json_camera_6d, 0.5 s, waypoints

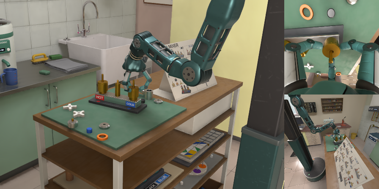R -38 -20 1376, -4 94 35, 50 32 -81, 50, tips 0 -35 139, 28 16 138, -29 16 138. Base. Camera 568, 4 -94 -35
{"arm": {"position": [-0.038, -0.020, 1.376], "rotation": [0.868, -0.146, 0.475, 0.496, 0.323, -0.806], "gripper": 0.050, "thumb": [0.000, -0.035, 0.139], "index": [0.028, 0.016, 0.138], "middle": [-0.029, 0.016, 0.138]}, "base": [0.000, 0.000, 0.000]}

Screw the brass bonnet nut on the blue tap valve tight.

{"arm": {"position": [-0.037, -0.020, 1.376], "rotation": [0.826, -0.173, 0.536, 0.562, 0.312, -0.766], "gripper": 0.028, "thumb": [0.000, -0.027, 0.136], "index": [0.018, 0.010, 0.133], "middle": [-0.017, 0.010, 0.133]}, "base": [0.000, 0.000, 0.000]}
